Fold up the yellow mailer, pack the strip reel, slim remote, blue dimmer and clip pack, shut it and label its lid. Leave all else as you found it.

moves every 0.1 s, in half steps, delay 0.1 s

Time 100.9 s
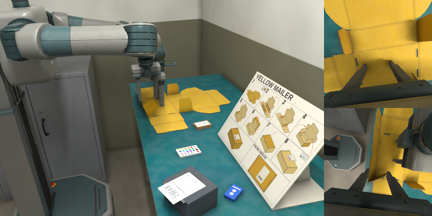C526 R482631550498599510597500523093e483542461 L492653580500600500524500403084e442569647

R627480490491500499535
R633494489491500499500e505502530
R633504489492500497500e506502538
R627522490492500497500
R612548489492500495500
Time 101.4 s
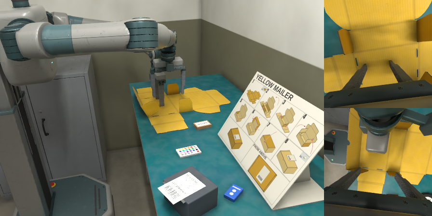C526 R509629548498600505597501523128e483542467 L492653580500600500524500403084e442569647

R576582492492500497500
R539604496492500495500
R507586497
R490548497497500497500
R483498496499500503500
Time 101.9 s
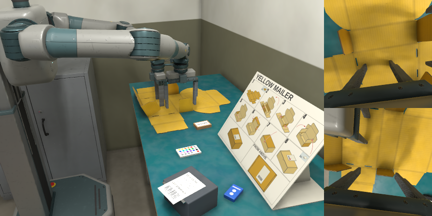C526 R518645547499600500597501523128e484551473 L492653580500600500524500403084e442569647

R474466493497500510500e499480498
R462446491496500519500e503472501
R451440489493500522500
R441448486
R432458485
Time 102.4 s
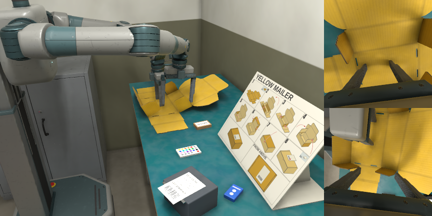C526 R511636545490599497597510523128e484546472 L492653580500600500524500403084e442569647

R429474482501498502500
R427486483502500499500
R431498484501500497500
R437504486e497492480
R448510488e498498488 Le499510496
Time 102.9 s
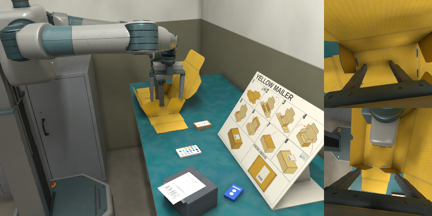C526 R498632542492600498597508523128e483543464 L492653580500600500524500403084e442569647

R458512491
R472514494499500498500
R483516496502500493500
R497514499502498493500
R507514502500498496484
